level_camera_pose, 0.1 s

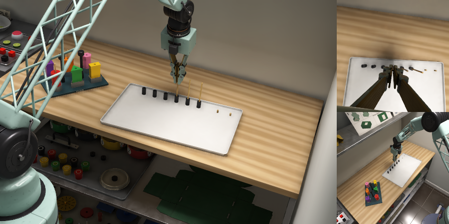R 111 1010 1690, 8 98 18, 92 0 -39, 4. Base. Camera 1987, 4 57 82, 100 -7 0
R528753673508598518592500461004 B500500500

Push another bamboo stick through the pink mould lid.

R527743673508598518592500461000
